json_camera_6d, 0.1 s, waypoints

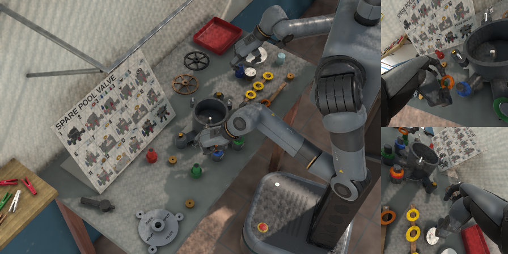R 203 -231 1762, 3 55 83, -97 23 -12, 31, tips 17 13 109, 27 79 110, 6 43 74, -13 40 66. L 70 75 1580, 5 59 81, 100 4 -8, 18, tips 17 -23 108, 26 -68 109, 6 -45 65, -13 -42 58. Camera 1407, 0 -59 -80
{"right": {"position": [0.203, -0.231, 1.762], "rotation": [0.258, 0.802, -0.539, -0.966, 0.233, -0.116], "gripper": 0.031, "thumb": [0.017, 0.013, 0.109], "index": [0.027, 0.079, 0.110], "middle": [0.006, 0.043, 0.074], "ring": [-0.013, 0.040, 0.066]}, "left": {"position": [0.070, 0.075, 1.580], "rotation": [0.077, -0.806, 0.586, 0.996, 0.035, -0.082], "gripper": 0.018, "thumb": [0.017, -0.023, 0.108], "index": [0.026, -0.068, 0.109], "middle": [0.006, -0.045, 0.065], "ring": [-0.013, -0.042, 0.058]}}

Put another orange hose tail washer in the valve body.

{"right": {"position": [0.209, -0.266, 1.804], "rotation": [-0.124, 0.801, -0.586, -0.992, -0.095, 0.080], "gripper": 0.031, "thumb": [0.017, 0.013, 0.109], "index": [0.028, 0.079, 0.110], "middle": [0.006, 0.044, 0.074], "ring": [-0.013, 0.040, 0.066]}, "left": {"position": [0.092, 0.064, 1.595], "rotation": [0.121, -0.803, 0.584, 0.991, 0.064, -0.117], "gripper": 0.003, "thumb": [0.018, -0.025, 0.107], "index": [0.026, -0.064, 0.107], "middle": [0.006, -0.045, 0.065], "ring": [-0.013, -0.042, 0.058]}}
